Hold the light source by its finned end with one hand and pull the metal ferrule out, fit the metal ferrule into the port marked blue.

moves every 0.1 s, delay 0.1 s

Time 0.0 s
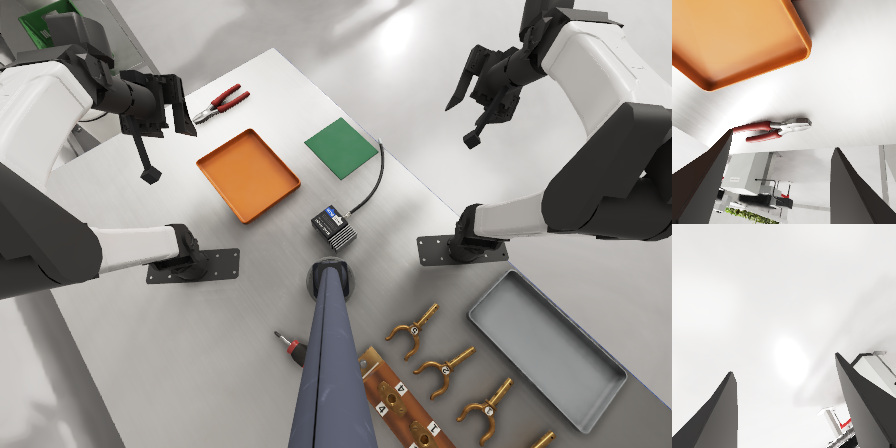C569 R570627364486586549406472522075 L414628353508583555400508502075

hold
R499501499499501500500 L504500498500499500500
R498502497497502500500 L510501495499498500500
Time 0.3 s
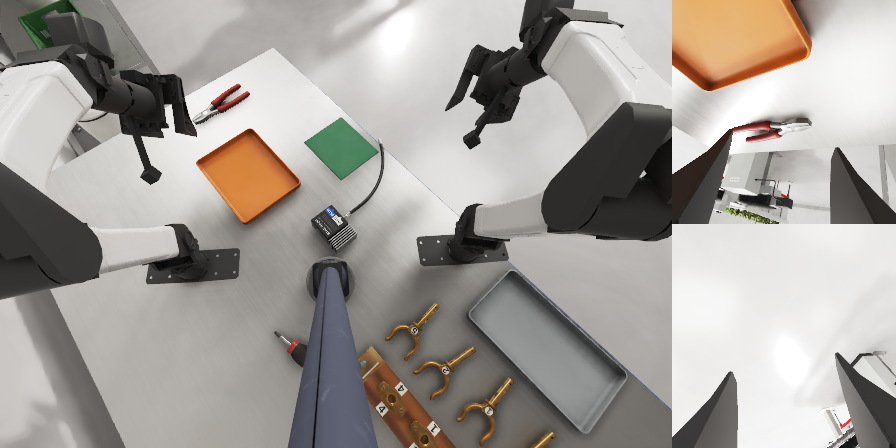C569 R569627364486586549406473522075 L414628352508583555400508502075

R495503494495503500500 L523501488497496500500
R491503491492505500500 L538501481494493500500
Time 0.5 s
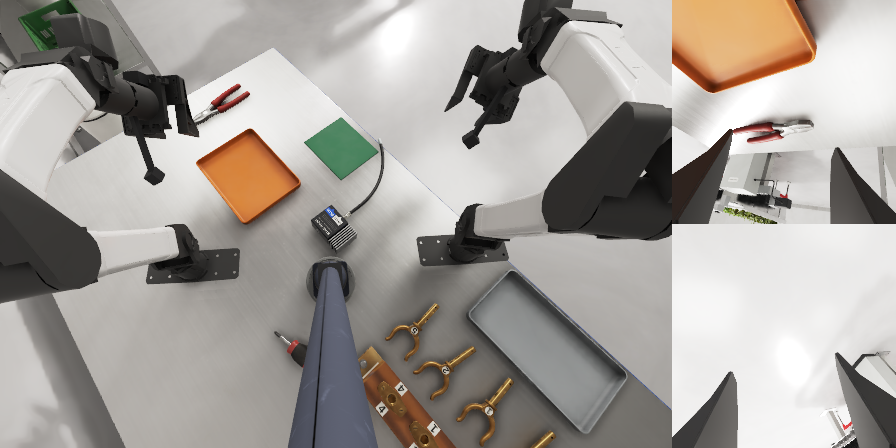C569 R569627363487587547407473524075 L418628351507584554400508500075

R487502488489507500500 L552499474492489500500
R484502484486510500500 L563497471491487500500
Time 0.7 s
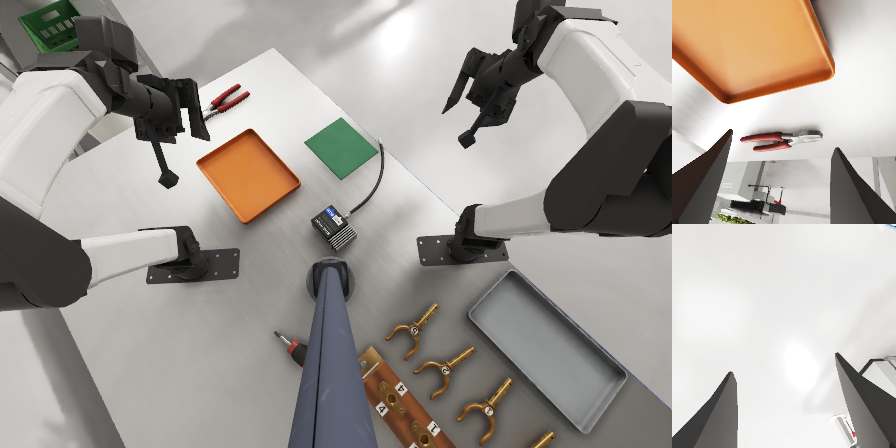C569 R566628361489590542408475529075 L427628347504586550401509494075

R480502480483512500500 L567494470491486500500
R475501477480513500460 L568493470491486500500
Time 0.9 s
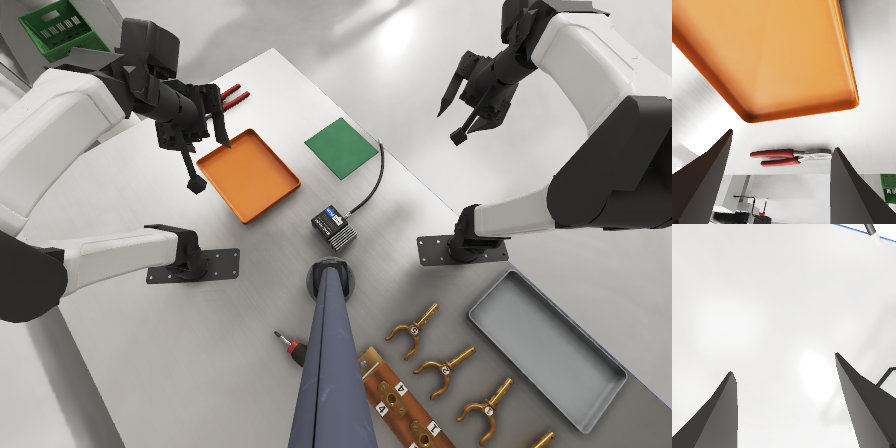C569 R563628358491594533410478538075 L440627341501589546402509485075

R470500474476516500460 L568494468490486500500
R466499470473518499460 L567496466490486501500
